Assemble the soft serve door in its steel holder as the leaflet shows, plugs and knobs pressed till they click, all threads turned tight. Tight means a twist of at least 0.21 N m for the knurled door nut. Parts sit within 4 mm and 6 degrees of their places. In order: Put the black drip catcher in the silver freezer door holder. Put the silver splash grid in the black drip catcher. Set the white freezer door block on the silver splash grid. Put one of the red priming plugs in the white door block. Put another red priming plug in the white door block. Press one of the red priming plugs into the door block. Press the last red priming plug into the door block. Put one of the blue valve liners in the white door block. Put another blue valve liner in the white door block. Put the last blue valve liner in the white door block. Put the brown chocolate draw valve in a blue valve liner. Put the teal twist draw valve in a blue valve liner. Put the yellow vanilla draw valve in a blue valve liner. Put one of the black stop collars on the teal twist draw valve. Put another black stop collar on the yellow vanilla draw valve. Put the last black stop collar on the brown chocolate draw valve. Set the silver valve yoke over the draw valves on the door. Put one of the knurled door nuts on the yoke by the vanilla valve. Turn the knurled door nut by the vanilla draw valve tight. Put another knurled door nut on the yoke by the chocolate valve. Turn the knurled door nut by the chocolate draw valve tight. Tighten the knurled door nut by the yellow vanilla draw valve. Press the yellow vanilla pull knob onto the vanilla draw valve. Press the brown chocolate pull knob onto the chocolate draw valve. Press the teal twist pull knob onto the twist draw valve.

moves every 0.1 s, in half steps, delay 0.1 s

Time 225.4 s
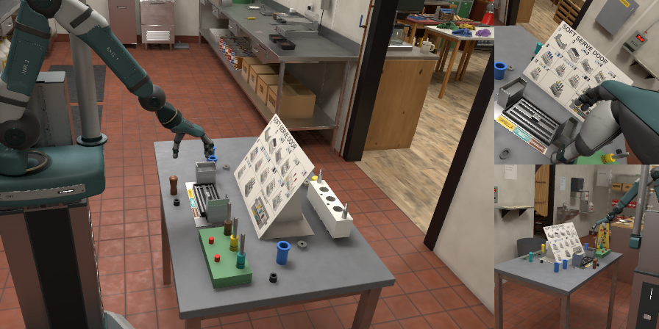C530 R465661545498600510597499525084t515497625i521596625m504597625e383544509

B559500499
B564500499
B568500499
B570500499
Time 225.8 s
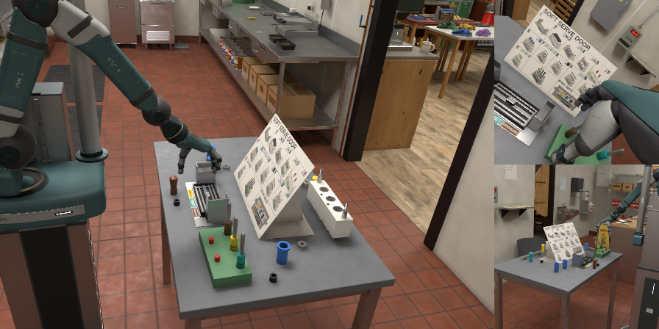C530 R472661520498600510597499525084t515497625i521596625m504597625e390544486

R500502500 B571500498
B572500498
B571500498
B568500499
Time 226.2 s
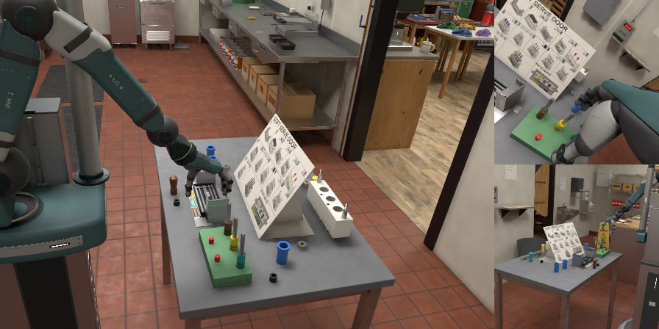C530 R482661491498600510597499525084t515497625i521596625m504597625e399544457

B564500499
B559500499
B554500499
B547500499
